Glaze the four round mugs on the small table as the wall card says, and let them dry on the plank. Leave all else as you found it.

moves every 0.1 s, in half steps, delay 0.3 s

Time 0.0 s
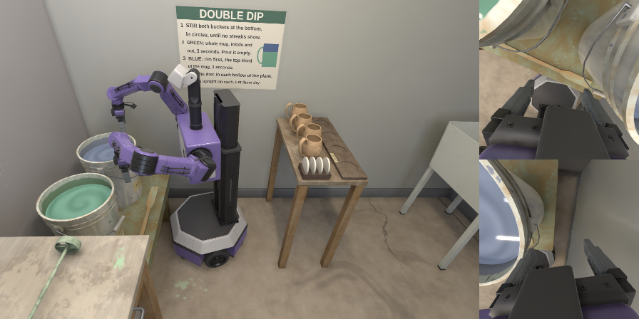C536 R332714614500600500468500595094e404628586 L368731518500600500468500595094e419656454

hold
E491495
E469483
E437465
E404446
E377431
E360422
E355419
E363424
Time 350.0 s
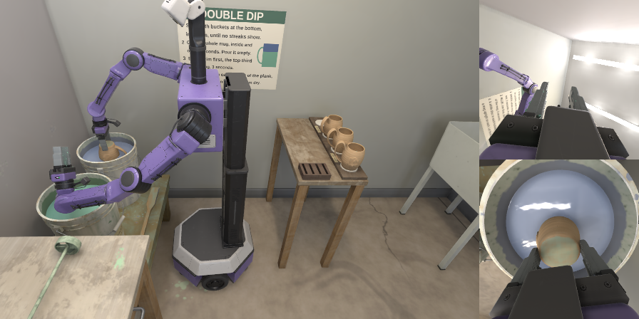C536 R328713559499600499480501598079e384596573 L332654471488418557509442419044e415664436

hold
hold
hold
hold
hold
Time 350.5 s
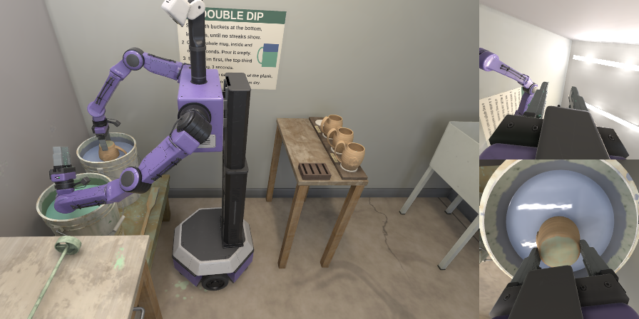C536 R328713559499600499480501598079e384596573 L332654471488418557509442419044e415664436

hold
hold
hold
hold
hold
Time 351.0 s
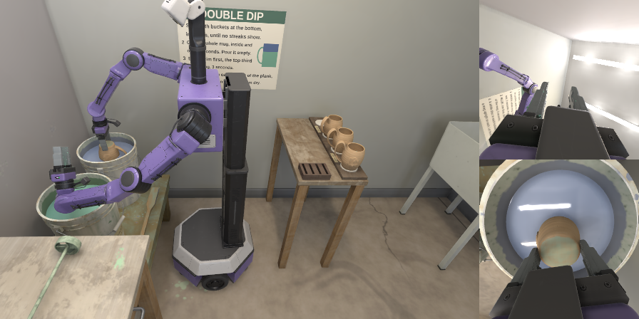C536 R328713559499600499480501598079e384596573 L332654471488418557509442419044e415664436

hold
hold
hold
hold
hold
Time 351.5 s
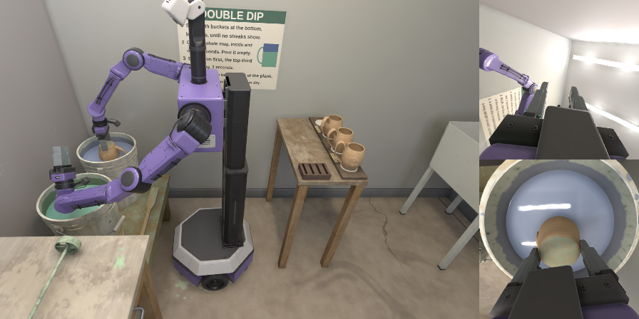C536 R328713559499600499480501598079e384596573 L332654471488418557509442419044e415664436

hold
R500462500
R500424500502500501500
R500392500
R502384501
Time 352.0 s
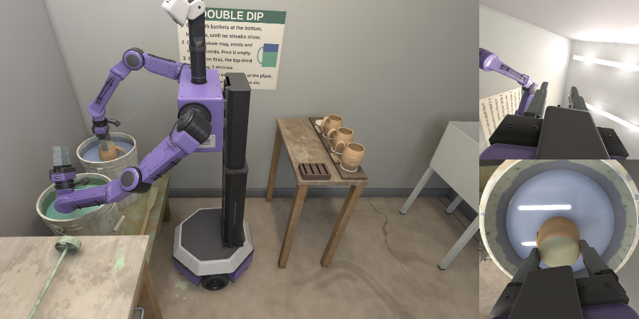C536 R328713559499600499480501598079e384596573 L332654471488418557509442419044e415664436

R500382500
R500382500501502498500
R500384500498502499500
R500388500496502498500 L501500503
R501396503487500498500 L503498520496500500500
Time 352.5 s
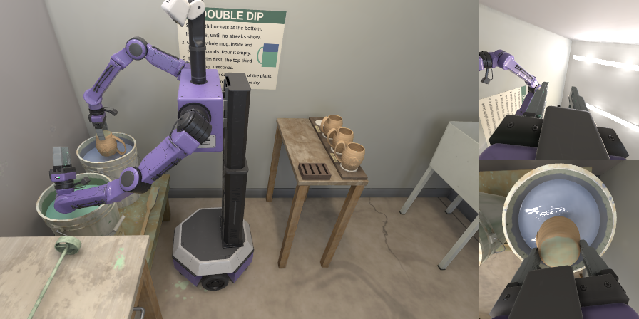C536 R328694560499600500480500598079e390582574 L332654471488418557509442419044e415664436

R500408504479500496500 L506496541491498500500
R501422507467500494500 L507494562488498501500
R500434509459500492500 L507494573487498500500
R501444512455500491500 L507494578485498499500
R499450511453500492500 L508494581485498499500
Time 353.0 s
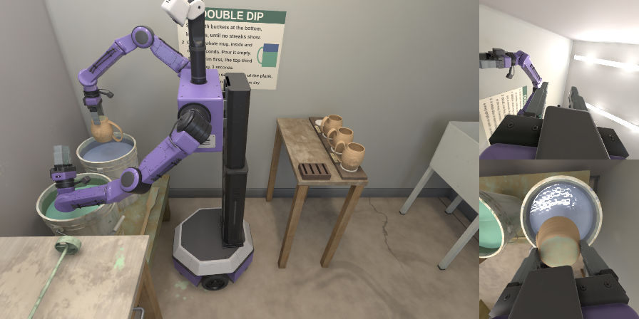C536 R328671560501600494481506598079e397571579 L333654473488420558509441420044e416664435

R500454509453500492500 L508492581485498499500
R501456507453500492500 L509492579485498499500
R504460506454500490500 L509492579485498499500
R502462505454500490500 L509494579485498499500
R503466504454500490500 L509494579487498500500
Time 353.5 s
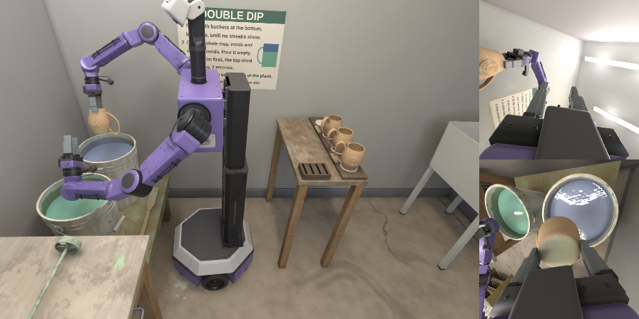C536 R328659562507591460482541590079e399574602 L334653491486426566510432427044e417664432

R502468501453500492500 L507494578487498500500
R503470499453500492500 L508494581485498499500
R505472496453500492500 L507494578485498499500
R505474494454500490500 L509494574485498499500
R506476492454502490500 L508494567487498500500
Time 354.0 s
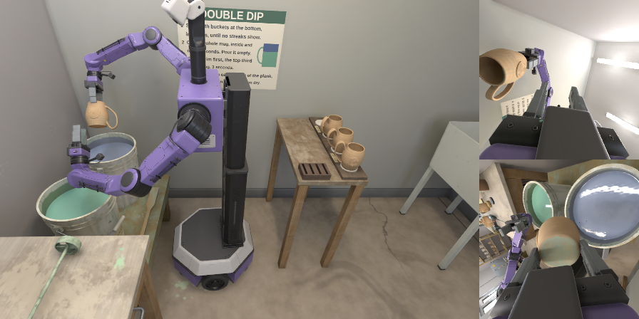C536 R329652563513574434486567573079e399582612 L336651507485433573511426434044e416663433

R505480489454500490500 L507496553
R506482488457500492500 L504496536493500501500
R505486489467500494500 L502498519496500500500
R504490493478502495500 L501498507
R503492495
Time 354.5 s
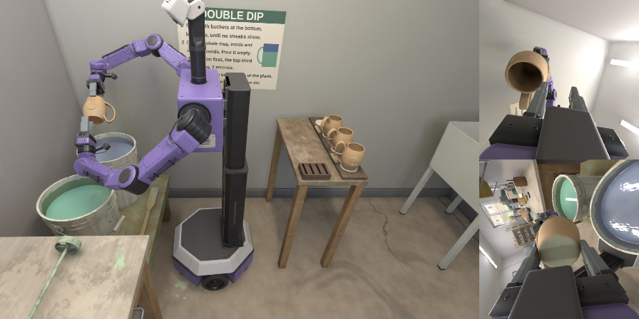C536 R330647561517547413491588546079e398592619 L337650522484440579512420442044e414662435

R502494496492500498500
hold
hold
hold
R503498499498500499500
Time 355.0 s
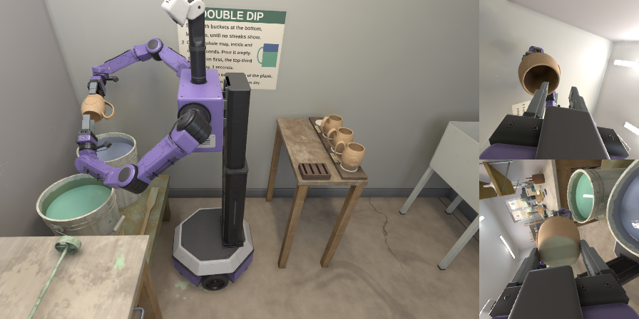C536 R330645560518532407494595531079e398597621 L337650525484442580512419443044e414662435

hold
hold
hold
hold
L495482527
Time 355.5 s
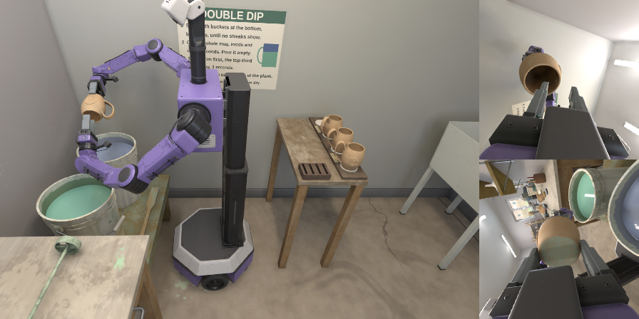C536 R330645560518531407494595530079e397597621 L337650524484442580512419443044e414662435

L490464551502502501500
L487454565
L490458560502502501500
L492464550
L493470539
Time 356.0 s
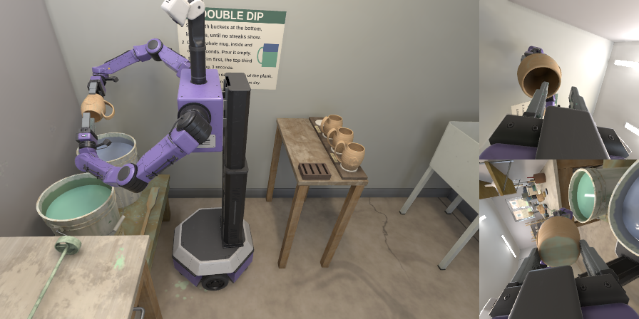C536 R330645560518531407494595530079e397597621 L336648528484442580512419443044e412661437

L496478525
hold
hold
L502498501500500500460
L503498499500500500460
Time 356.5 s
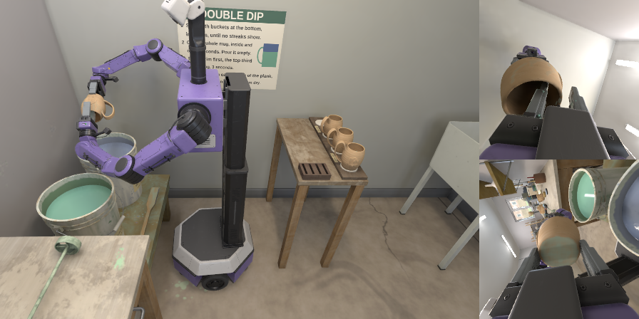C536 R330645560518531407494595530079e397597621 L334640538485441579511419442044e408658445

L503500499500500500474
hold
L500498500
L500498500
hold
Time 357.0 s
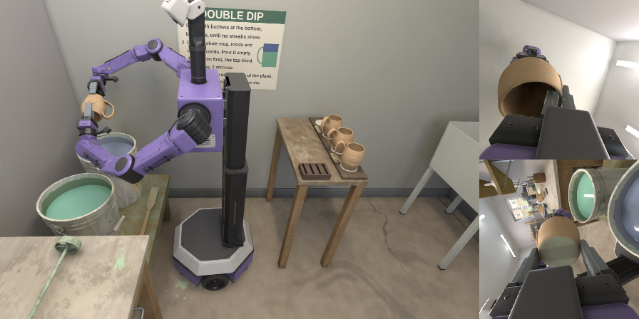C536 R330645560519531407493595531079e397597621 L334640539485441580511419442011e408658445

hold
hold
hold
R503498499499500497515
hold
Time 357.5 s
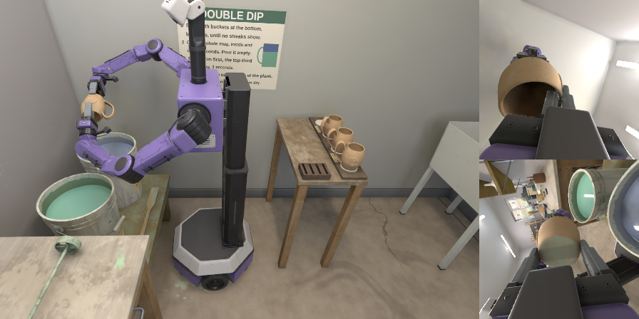C536 R330645560518531407494595531079e397597621 L334640539485441580510419442011e408658445

hold
R502500501498500499500
hold
R500500500
hold
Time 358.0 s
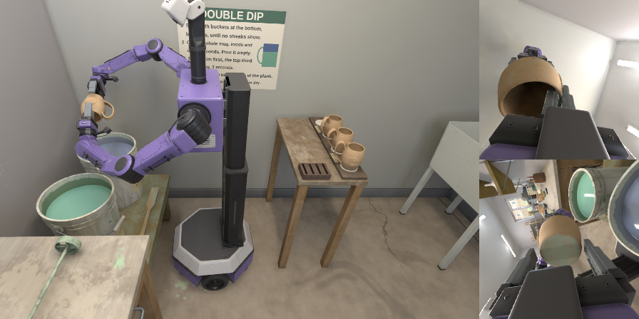C536 R330645560519531407494595530094e397597621 L334640539485442580511419443010e408658445

hold
hold
hold
R498492526
R493484553500502500500 L499496493501500498500
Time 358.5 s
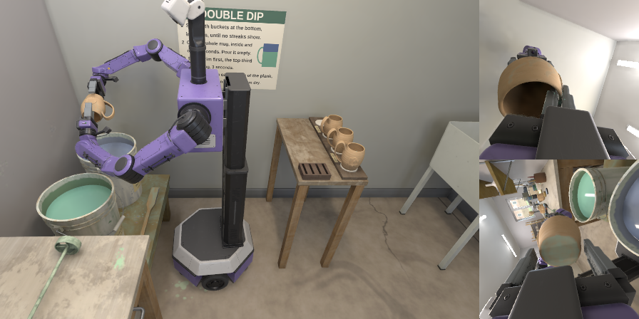C536 R330645560519530407494595530094e397598621 L334640539485442580511419443010e408658445

R489478571 L495494457491494491500
R490478569499502502500 L492492415480488481500
R491484552 L491490381472482475500
R495488531 L492488366470482471500
R498492517 L491486363470482471500
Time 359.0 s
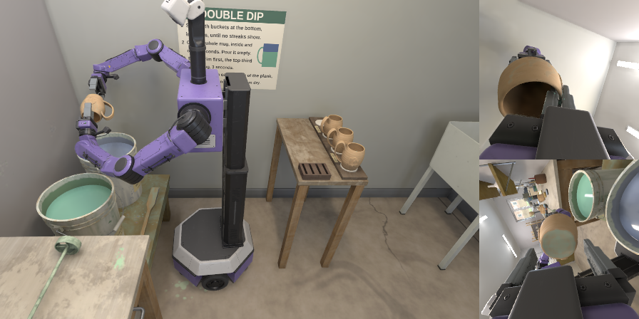C536 R329643567518530406495595530094e398598623 L334640537483443580510418444010e409658442

R500496509 L490486365470482471500e557430379
L490488367470482471500e559420393
L490490367470482471500
L490490362470480471500
L490490360470480471500
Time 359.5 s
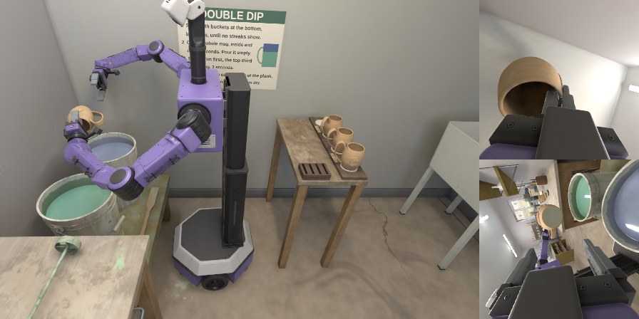C536 R327641574517530406494595530094e398600624 L331638510463468587498406465010e418646412

L490490360470480471500
L490490362470482471500
L490490360468480470500
L495490360469480468500
L507492360469480468500
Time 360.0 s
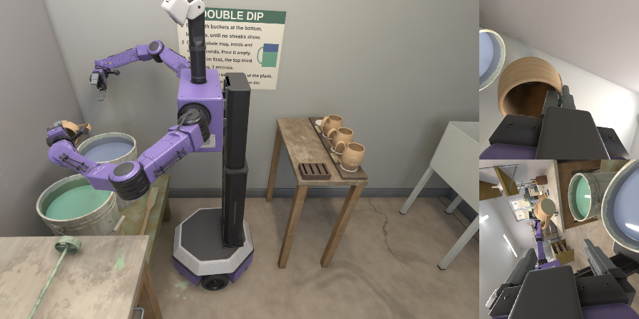C536 R328641574518530406494595530094e398600624 L330637481447499585480403487010e431625394

L519492362471480469500
L538494364471480469500e569458484
L549494368471480469500e574480482
L560496369471480469500e573492484
L565498369471480469500
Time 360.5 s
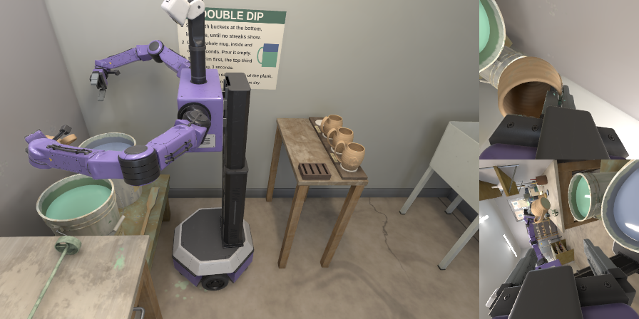C536 R327641574518530406494595530094e398600624 L331636449439534572457410506010e446605388

L566498370471478469500
L566498370471478469500
L567496368471478469500
L570496367472480468500
L571494366472480468500
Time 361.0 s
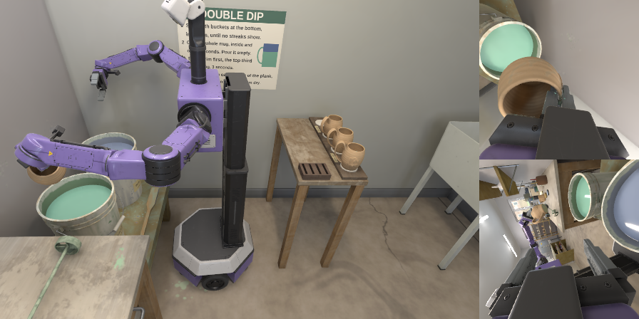C536 R328641574518530406494595530094e398600624 L342635425440558555439422515010e459605386

L571494366472480468500
L571492366469478468500
L573492366469478468500
L571492370471480469500e503504499
L566492379473482470500e498504499
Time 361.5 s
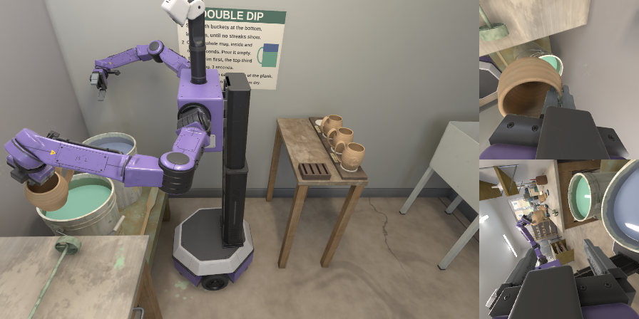C536 R328641574518530406494595530094e398600624 L357635397449580533421442519010e467610384

L554494404479486476500e497500501
L539494432484488483500
L522494462
L510494480494496495500
L504494493
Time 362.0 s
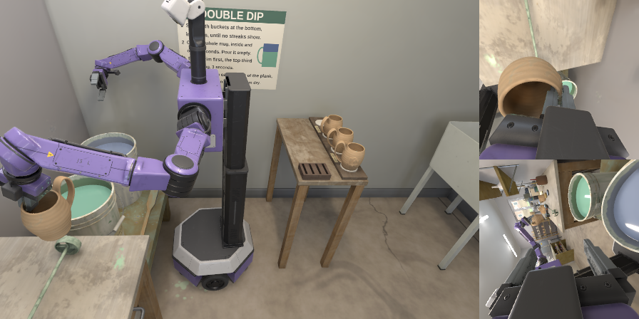C536 R328641574517530406494595530094e398600624 L371634372464593510409463517010e468611384

hold
L502496501499500497500
hold
hold
hold
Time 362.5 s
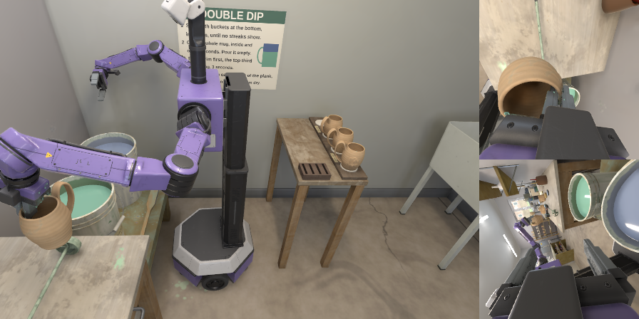C536 R328641574517530406494595530094e398600624 L373634367467594505407467515010e467611384

B500500504
B500500508
B500500514
B500500518
B500500523
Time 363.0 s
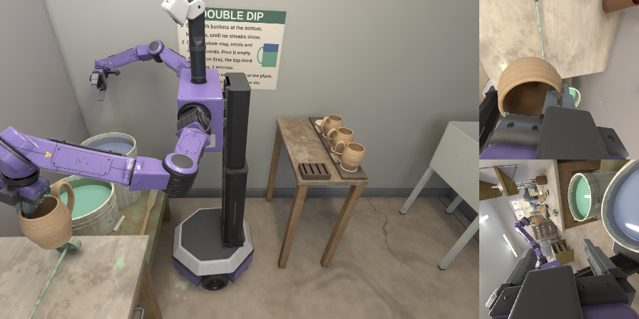C536 R327641574518530406494595530094e398600624 L374633367468595505407468515010e467611384

R501500498 L503498499 B500500526
B500500531
B500500535
L503496499 B500500539
B500500543
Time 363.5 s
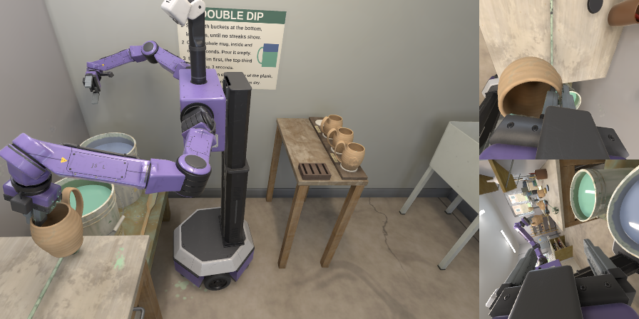C536 R324641563524530408492595529094e391600618 L385634360468595503406468508010e477611384

B500500547
B500500551
R500498500 L504498501 B500500554
B500500558
B500500561
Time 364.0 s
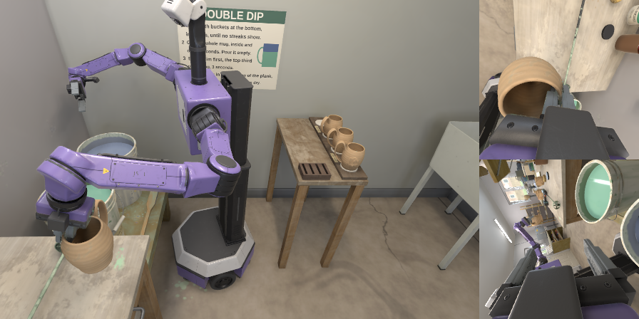C536 R319641540538530412488595528094e377600604 L410633348468595498406468494010e497611385

B500500565
B500500568
L501496502 B500500571
R503500501 B500500573
B500500575
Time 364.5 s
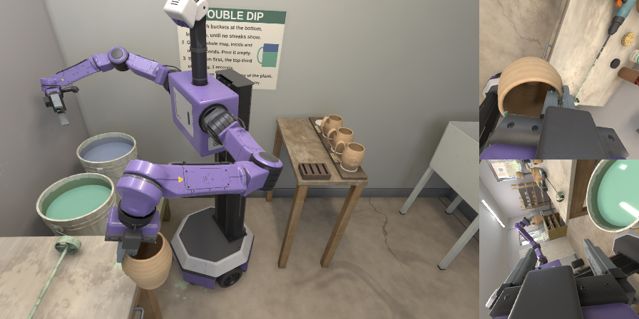C536 R319641505556530423482595524094e362600580 L449634337469595491409468474010e526611393

B500500578
B500500580
B500500582
B500500584
B500500586
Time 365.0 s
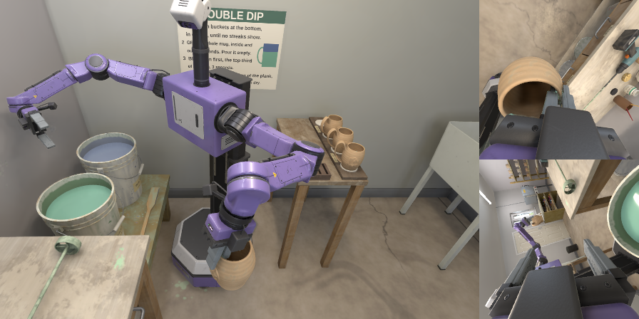C536 R331641457576530443476595518094e348600538 L505634337473595482421468448010e565611416

R500498500 B500500587
B500500588
B500500589
B500500589
L502496504 B500500589
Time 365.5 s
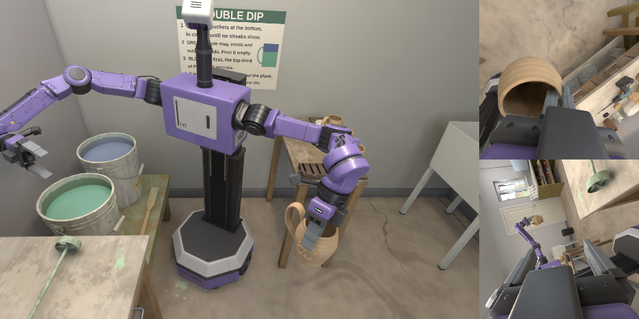C536 R354641419589530467472595510094e348600505 L555634352479595475439468428010e589611441

B500500590
B500500590
R499500502 B500500590
B500500589
B500500588
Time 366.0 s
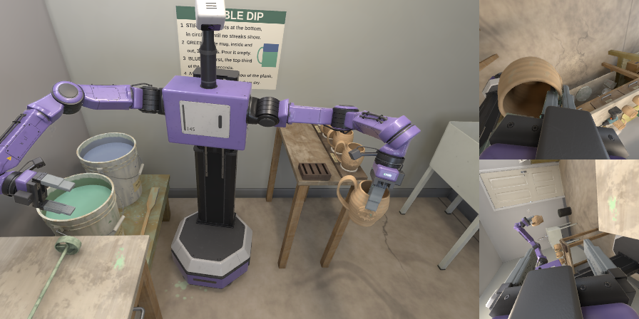C536 R394641384595530498470595501094e360600464 L606634386488595470466468412010e608611482

B500500587
L497496501 B500500586
B500500585
B500500583
B500500580
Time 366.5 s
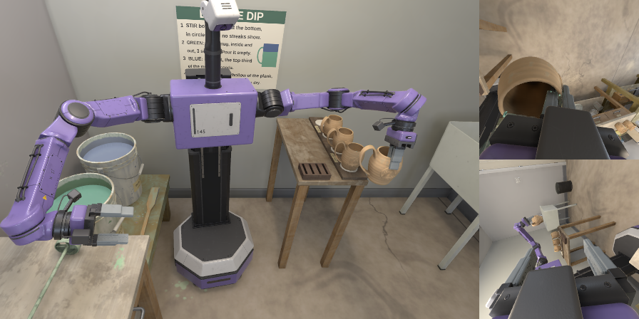C536 R442641364591530528471595491094e384600429 L642634435499595468496468405010e614611526

B500500578
B500500576
R497500500 B500500574
B500500571
B500501568
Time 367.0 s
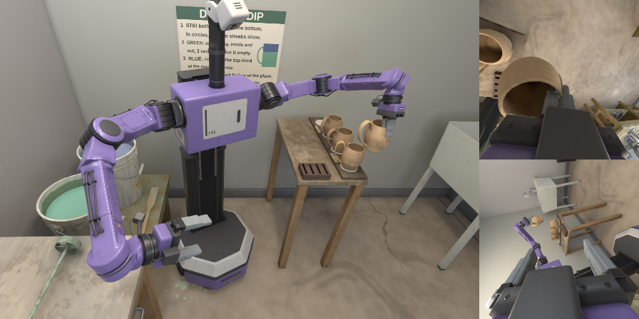C536 R490641361578530554475595483094e416600405 L660634488508595469524468409010e606611566

L497498499 B500501565
R496500500 B500501562
B500501558
L499496498 B500501555
B500501551
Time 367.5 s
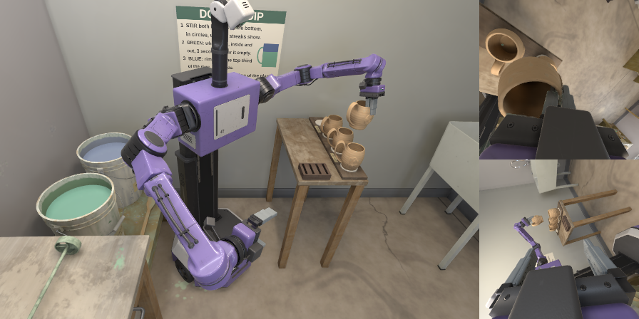C536 R531641369562530573481595477094e448600393 L662634536516595472547468418010e589611598

B500501548
B499501543
R498498498 B499501540
B500501536
B500501532
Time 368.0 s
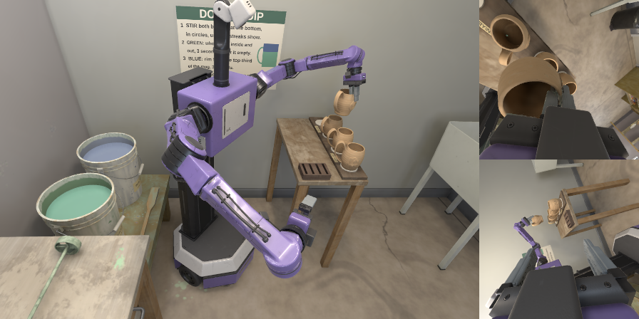C536 R560641383546530584486595473094e473600389 L655634572521595476563468429010e572611618

L500498498 B500501526
B500501522
R498500498 B500501518
R496500496 L498496496 B500501514
B500501509
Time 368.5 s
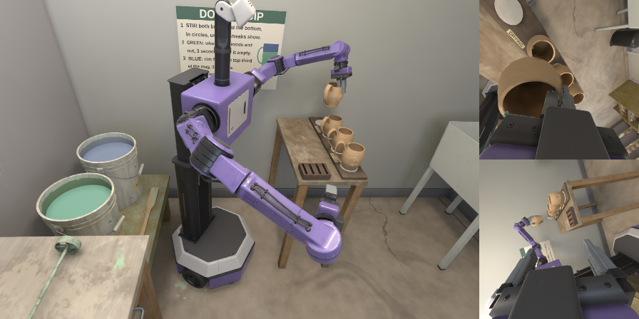C536 R577641395534530589489595472094e492600390 L647634596524595479572468438010e557611631

B500501505
hold
hold
L500500506 B500500500
L515518535500498502500
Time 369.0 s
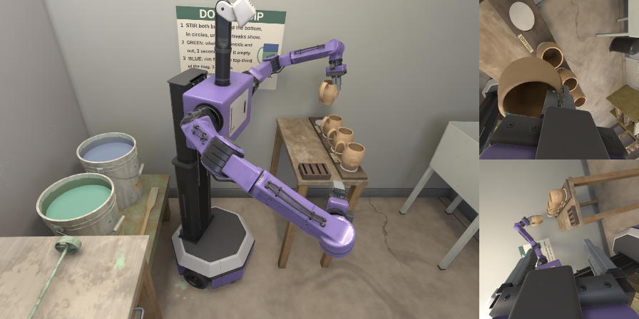C536 R582641399531530590491595471094e496600390 L644634602525595480574468441010e554611633

L533540571
L548556596502496502500
L550564606502496502500
L548568600502496502500
L542578590502496502500
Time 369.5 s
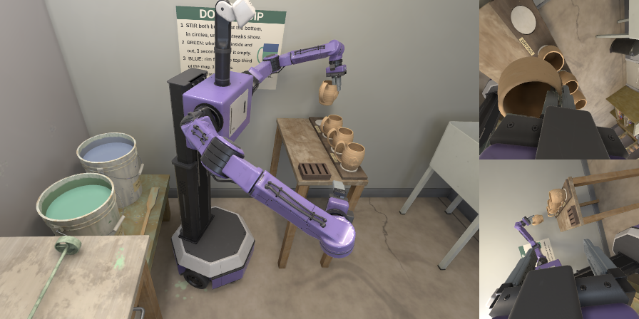C536 R582641399531530590491595471094e496600390 L646636607525595480574468441010e554610633

L535590573
L526604559
L520614545502498500500
L514618537
L509608528
